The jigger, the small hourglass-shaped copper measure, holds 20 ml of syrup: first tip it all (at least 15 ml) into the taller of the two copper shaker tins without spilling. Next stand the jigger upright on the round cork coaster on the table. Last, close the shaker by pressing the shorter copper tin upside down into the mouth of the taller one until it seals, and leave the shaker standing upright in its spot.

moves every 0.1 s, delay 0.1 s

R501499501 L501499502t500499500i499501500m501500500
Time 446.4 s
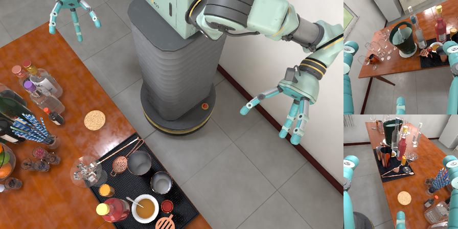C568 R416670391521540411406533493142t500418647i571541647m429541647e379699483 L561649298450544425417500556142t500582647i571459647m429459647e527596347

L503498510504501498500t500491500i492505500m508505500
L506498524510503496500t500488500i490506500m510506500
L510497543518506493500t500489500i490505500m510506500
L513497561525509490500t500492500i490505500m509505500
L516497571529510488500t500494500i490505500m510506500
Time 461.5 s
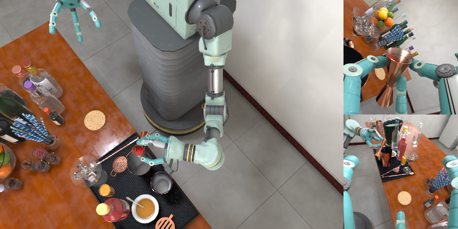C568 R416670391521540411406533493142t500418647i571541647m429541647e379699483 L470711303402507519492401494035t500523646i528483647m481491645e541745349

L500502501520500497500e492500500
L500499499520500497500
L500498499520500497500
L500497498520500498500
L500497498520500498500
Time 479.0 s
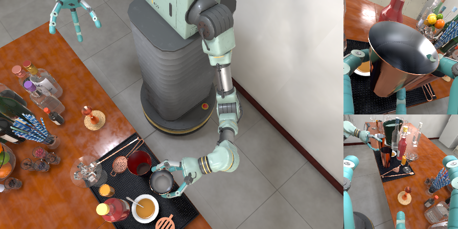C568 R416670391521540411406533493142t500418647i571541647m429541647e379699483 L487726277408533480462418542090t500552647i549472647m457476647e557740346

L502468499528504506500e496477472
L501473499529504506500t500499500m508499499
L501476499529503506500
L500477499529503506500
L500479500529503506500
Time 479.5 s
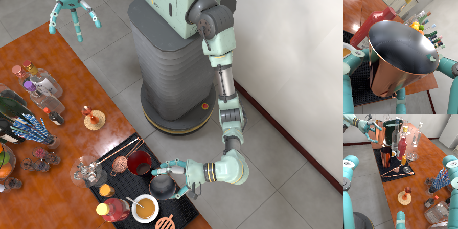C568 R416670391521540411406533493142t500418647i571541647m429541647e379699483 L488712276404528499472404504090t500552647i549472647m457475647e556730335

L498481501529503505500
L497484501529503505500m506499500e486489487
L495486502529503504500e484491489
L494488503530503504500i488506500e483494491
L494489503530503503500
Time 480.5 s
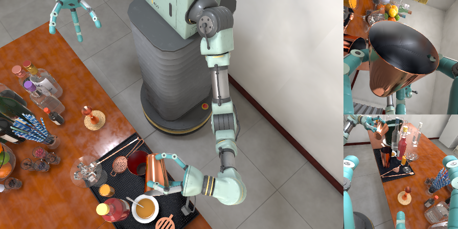C568 R416670391521540411406533493142t500418647i571541647m429541647e379699484 L483701278403503524479437425090t500552647i549471646m457475647e544726329

L490497507530503502500e477508503
L489498508530503501500e476509505
L488500508529504501500
L487500508529504501500
L488502508530503501500t501499500
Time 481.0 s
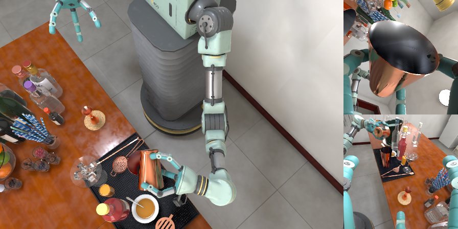C568 R416670391521540411406533493142t500418647i571541647m429541647e379699484 L478701280405488527476478406090t500552647i549471646m457475647e535730332

L488503509530503500500t501499500
L488505509530503500500t501499500
L488506509530504499500t501499500
L489508509530504499500t501499500e475513516
L490509509530504499500t501499500e475512517
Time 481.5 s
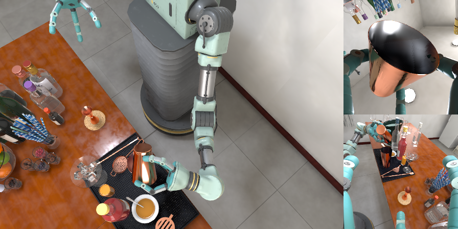C568 R416670391521540411406533493142t500418647i571541647m429541647e379699483 L472703283406475523471523407090t500552647i549472646m457475647e525736338

L490511509530503499500t501499500
L490511509529503498500t501499500
L490512509529504498500t501499500
L491511508527504498500t501499500i487505500m506500499
L492509507523503499500t501499500
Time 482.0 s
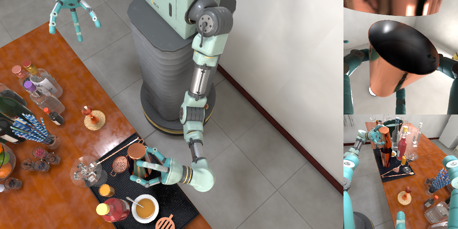C568 R416670391521540411406533493142t500418647i571541647m429541647e379699483 L468709286406468515467563429090t500552647i549472646m457475647e515742347

L495506505516502499500t501499500
Lt501499500
L500499502
hold
hold
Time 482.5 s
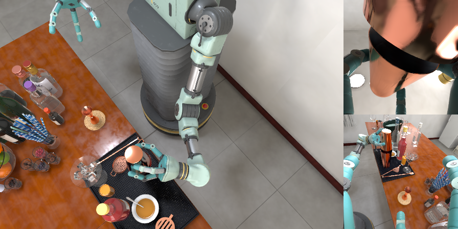C568 R416670391521540411406533493142t500418647i571541647m429541647e379699483 L466711288406467511467575443090t500553647i549472647m457476646e513743350

L500500501500500500500
L501503501501500500500
L501506501
L501508500501500500500
L501507500501500500500
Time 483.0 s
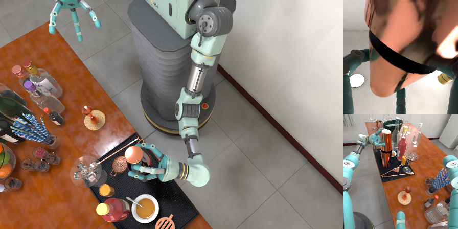C568 R416670391521540411406533493142t500418647i571541647m429541647e379699483 L466713288406467511467576444090t500553647i549472647m457476646e513744350

L501505501e497500501
L501504501
L500504501
L500503501
hold
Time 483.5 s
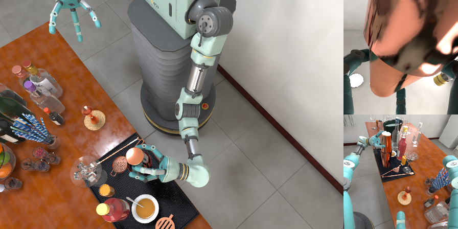C568 R416670391521540411406533493142t500418647i571541647m429541647e379699483 L466716287406467511467576444090t500553647i549472647m457476646e513744350

L501500502
hold
hold
hold
L500499501i491503500m505499500
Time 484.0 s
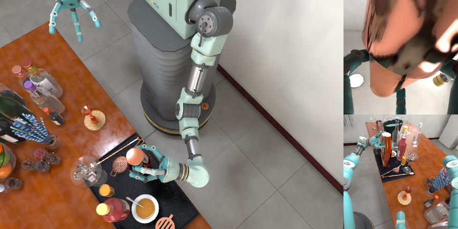C568 R416670391521540411406533493142t500418647i571541647m429541647e379699483 L466717287406467511467576444090t500553647i549472647m457476646e514744351

Lt500499500i497501500m502500500
Lt500501500i501500500m499500500
Lt500503500i502499500m498499500
Lt500504500i502498500m497498500
Lt500505500i504498500m496497500
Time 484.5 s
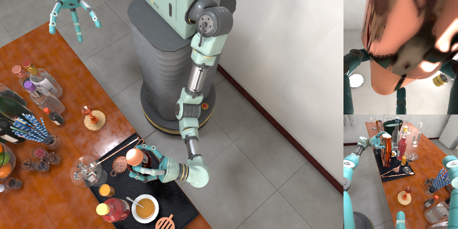C568 R416670391521540411406533493142t500418647i571541647m429541647e379699483 L466717287406467511467576444093t500554647i551471646m456476646e514744350

Lt500506500i503498500m492495500
Lt500506500i501500500
Lt500505500i499500500
hold
L501497501m500499500
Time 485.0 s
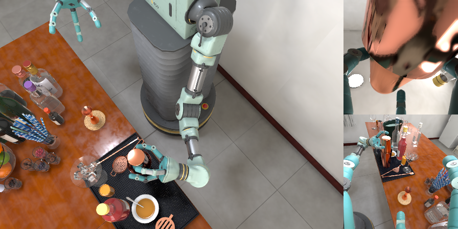C568 R416670391521540411406533493142t500418647i571541647m429541647e379699483 L466717287406467511467576444106t500562647i553469647m448471646e514744351

L502491501499500498500t500498500
L503483501497500494500
L505472500495501490500
L507465500493501487500t500496500i496502500m504502500
L507462501492502484500t500495500i496503500m505503500
